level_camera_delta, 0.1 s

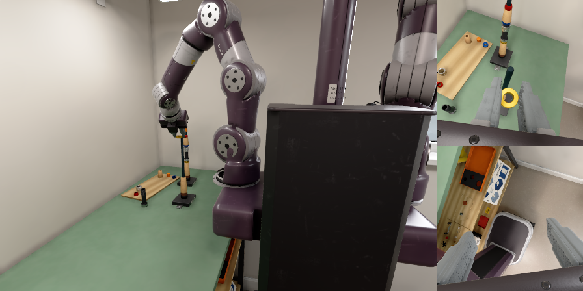R 473 216 738, -30 90 32, 93 20 31, 94. L -155 182 894, 5 68 73, 100 0 -7, 25. Base. Camera 504, 0 25 97, 100 0 0

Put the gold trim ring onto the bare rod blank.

R500500500 L501501516500500500491 B500500500
